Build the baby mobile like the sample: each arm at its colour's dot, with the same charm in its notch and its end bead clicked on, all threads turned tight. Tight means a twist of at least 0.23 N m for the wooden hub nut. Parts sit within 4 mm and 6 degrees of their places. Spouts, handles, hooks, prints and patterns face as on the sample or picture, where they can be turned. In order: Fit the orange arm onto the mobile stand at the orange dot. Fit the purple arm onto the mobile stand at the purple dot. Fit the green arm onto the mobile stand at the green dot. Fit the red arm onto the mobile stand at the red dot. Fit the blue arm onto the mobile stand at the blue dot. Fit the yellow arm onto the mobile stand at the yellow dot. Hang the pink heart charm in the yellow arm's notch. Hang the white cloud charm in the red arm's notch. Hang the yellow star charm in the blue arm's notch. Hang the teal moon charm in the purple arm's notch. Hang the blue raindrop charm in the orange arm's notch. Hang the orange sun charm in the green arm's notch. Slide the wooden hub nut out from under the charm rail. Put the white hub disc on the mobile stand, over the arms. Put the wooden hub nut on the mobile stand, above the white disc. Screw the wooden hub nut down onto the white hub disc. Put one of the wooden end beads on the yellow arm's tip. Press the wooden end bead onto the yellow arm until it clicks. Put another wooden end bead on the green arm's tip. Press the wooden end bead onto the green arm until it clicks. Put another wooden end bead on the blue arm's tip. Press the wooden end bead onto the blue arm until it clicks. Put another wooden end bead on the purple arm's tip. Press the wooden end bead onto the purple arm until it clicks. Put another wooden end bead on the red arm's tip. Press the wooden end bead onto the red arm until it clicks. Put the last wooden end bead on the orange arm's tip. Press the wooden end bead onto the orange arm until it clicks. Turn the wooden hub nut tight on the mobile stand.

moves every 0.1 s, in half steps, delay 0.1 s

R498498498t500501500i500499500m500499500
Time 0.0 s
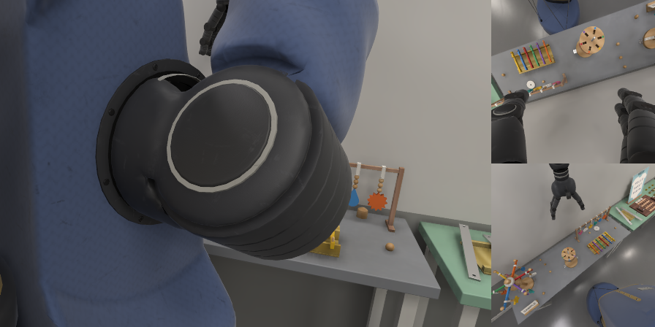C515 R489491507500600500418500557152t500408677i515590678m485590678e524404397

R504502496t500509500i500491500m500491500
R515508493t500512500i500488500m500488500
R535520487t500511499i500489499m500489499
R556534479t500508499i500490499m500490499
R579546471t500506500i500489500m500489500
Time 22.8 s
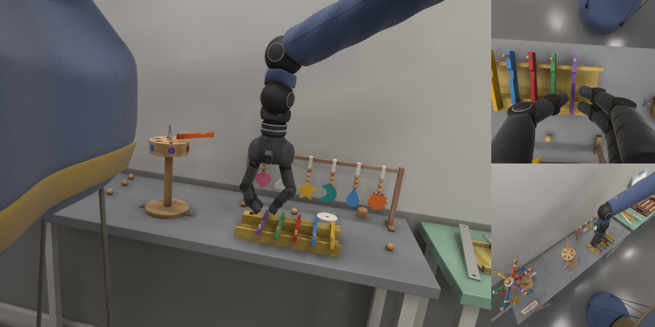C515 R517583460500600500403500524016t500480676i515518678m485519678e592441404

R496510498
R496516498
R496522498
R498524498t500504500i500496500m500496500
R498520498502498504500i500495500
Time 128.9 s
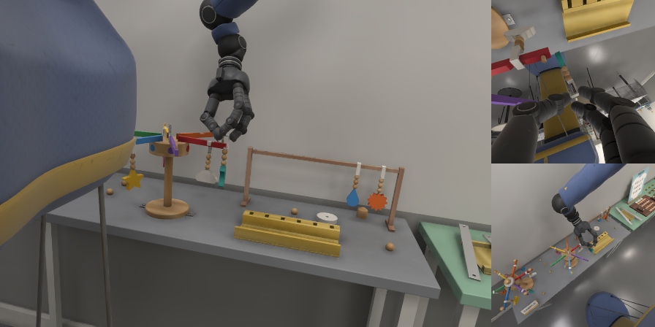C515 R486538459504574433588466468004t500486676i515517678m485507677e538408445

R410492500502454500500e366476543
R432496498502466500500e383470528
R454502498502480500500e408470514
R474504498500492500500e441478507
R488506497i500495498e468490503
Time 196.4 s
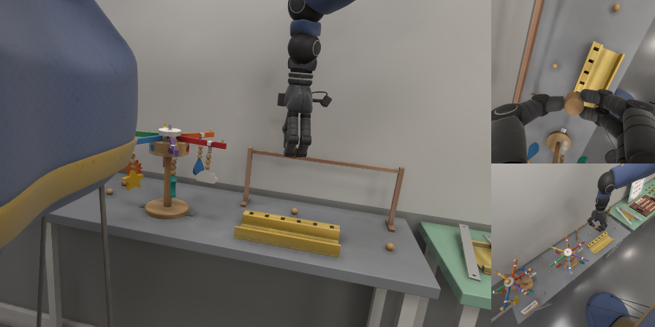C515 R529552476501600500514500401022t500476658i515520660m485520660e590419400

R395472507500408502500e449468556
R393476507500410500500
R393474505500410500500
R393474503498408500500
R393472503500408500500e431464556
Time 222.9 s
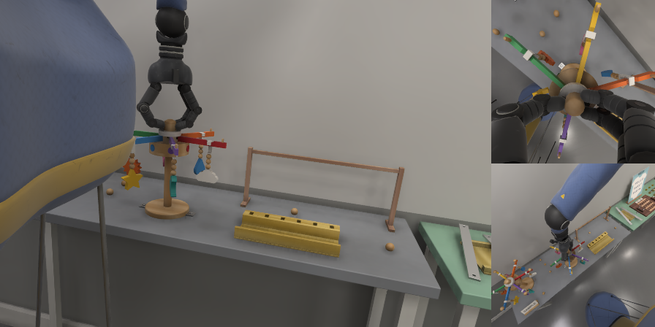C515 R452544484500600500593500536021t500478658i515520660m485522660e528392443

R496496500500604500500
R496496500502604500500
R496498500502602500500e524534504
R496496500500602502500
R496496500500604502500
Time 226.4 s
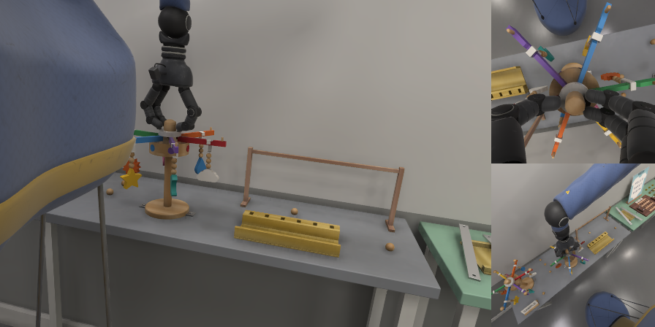C515 R453545484500600500407500536035t500470658i515528660m485528660e545418445

R498496500500410498500e492478499
R498496500500402498500
R496498502500400500500e490476499
R498498502500400500500
R496496502500400500500e488474499
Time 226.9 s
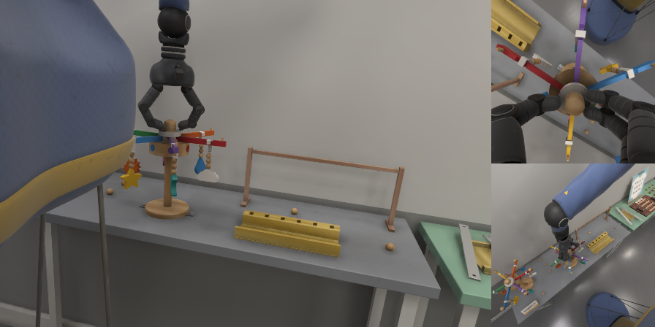C515 R453544485500600500412500452035t500470658i515528660m485528660e542412445

R496498500500408500500
R496498500500420500500t500503500i500498500m500498499
R498498498500438500500t500506500i500495500m500495499e494484497
R496496500500458500500m500495500
R496496500502478500500i500495500m500495500
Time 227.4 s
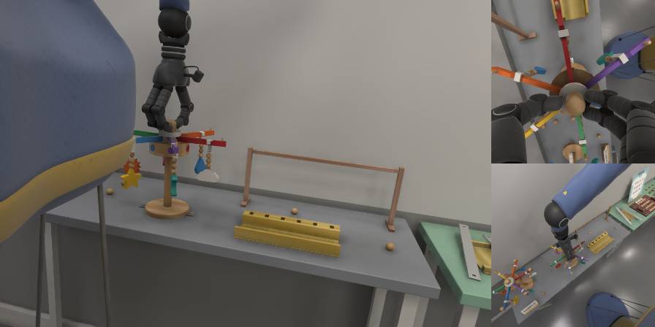C515 R452544485500600500460500408027t500475658i515525660m485524660e539406444

Rt500502500i500495500m500495500
Rt500502500i500501500m500495500
Rt500503500i500501500m500501500
Rt500500499i500498499m500498499
R498498498500504500500t500506496i500491497m500493496
R498498498500508500500t500511494i500487495m500488495
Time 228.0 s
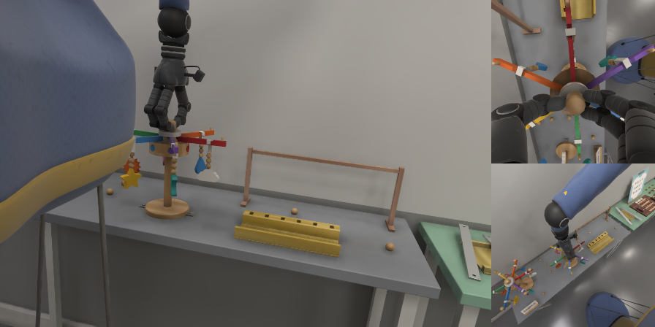C515 R452544485500600500463500407023t500477658i515523660m485522660e539406444

R498498500500516498500t500512494i500488495m500488495
R498498500500526498500t500514493i500487494m500487494
R498498500500534500500t500515492i500485493m500485493
R498498500500538500500t500516491m500484492
R498498500502542500500i500484492e506512501
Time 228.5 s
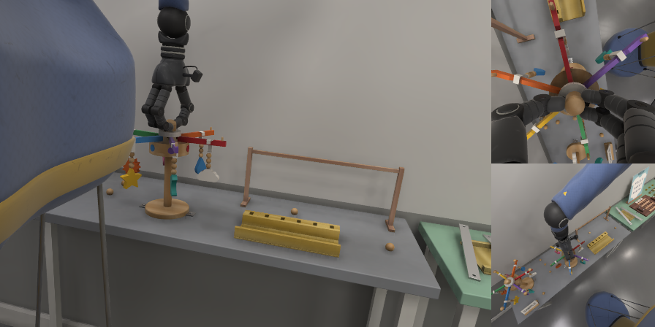C515 R452545485500600499444499417020t500478658i515521660m485521660e540409444

R498498498502542498500
R498498498502542498500
R498498498502542498500
R498498498502542498500
R498498498502542498500
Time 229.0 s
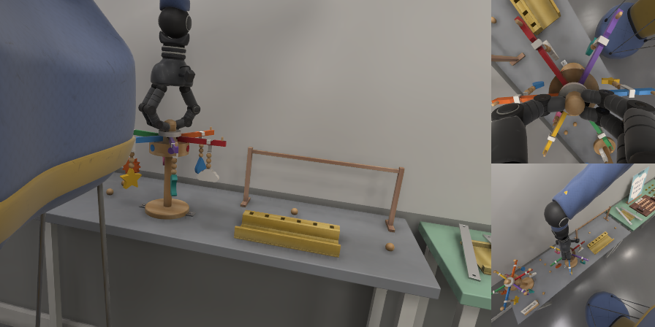C515 R453545485499600499420499440020t500478657i515521660m485520660e542411444

R498498498502544498500e504510500
R498498498500544498500
R498498498500542498500
R498498498502542498500
R498498498502542498500
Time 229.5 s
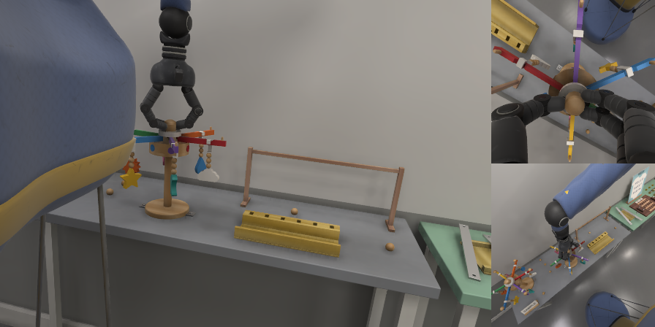C515 R453545485499600499402499479020t500479657i515521660m485520660e544415444

R498498498500542498500e498508504
R498498498500542496500
R498498498500542496500
R498498498500542498500
R498498498500542498500
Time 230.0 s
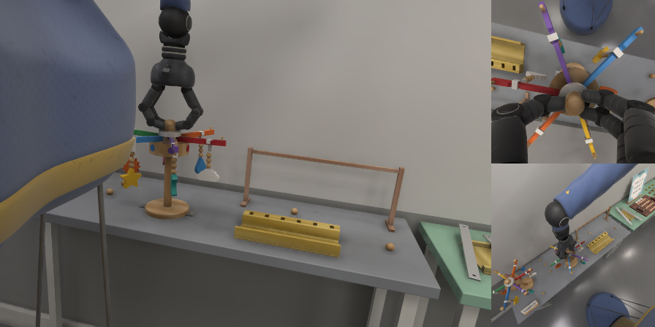C515 R453545484499600500401499513020t500478657i515521660m485520660e545417444

R498498498500542498500
R498498498500542496500e498506504
R498498500500540496500
R498498502500536498500
R500498502500528498500i500488493m500482491
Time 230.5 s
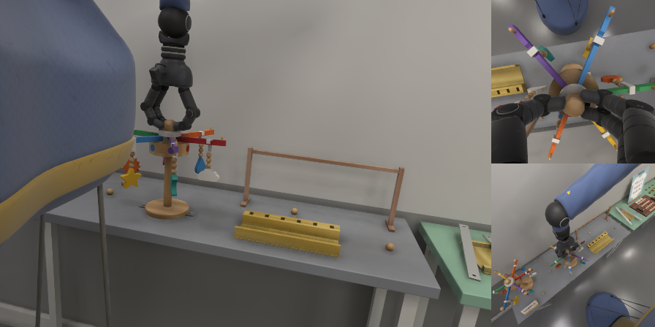C515 R452545484499600500412499547020t500478658i515519660m485522660e546420445

R500498504500520498500
R502498504498512498500
hold
hold
Rt500511494i500494496m500487494
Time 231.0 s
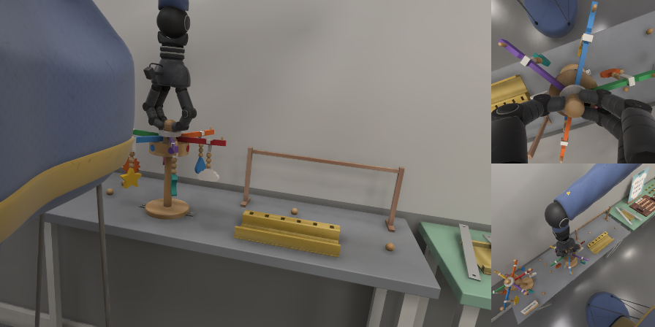C515 R452545483500600500419500559019t500478658i515517659m485523660e546421445

Rt500503499i500499499m500497499
Rt500499500i500501500m500501500
Rt500497500i500503500m500502500
Rt500496500i500504500m500503500
R502498504t500494500i500508500m500505500
Rt500494500i500510500m500505500
Rt500497500i500511501m500502500
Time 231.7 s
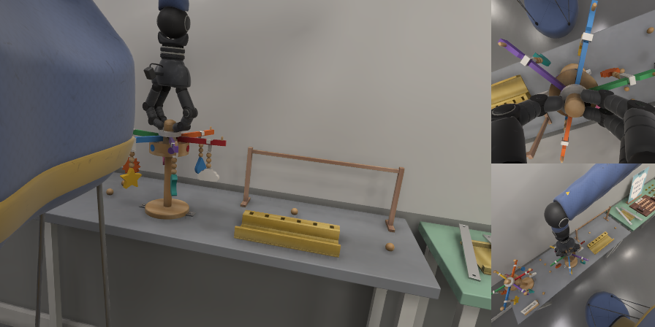C515 R452545484500600500420500560030t500472658i515523659m485527660e546421445

Ri500505501
Ri500500501
hold
hold
R498496498i500499500
R498490498
